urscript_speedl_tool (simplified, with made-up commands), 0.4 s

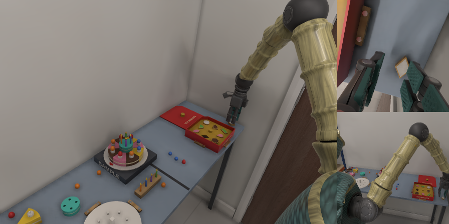R 425 660 1035, 0 100 -1, 59 1 81, 36. Base. Camera 714, 5 53 84, 100 -10 0

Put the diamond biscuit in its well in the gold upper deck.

speedl(in_tool([0.001, 0.018, 0.020, 0.01, 0.00, -0.09]), a=5)
rq_move(172)
set_base([0.000, 0.000, 0.000])
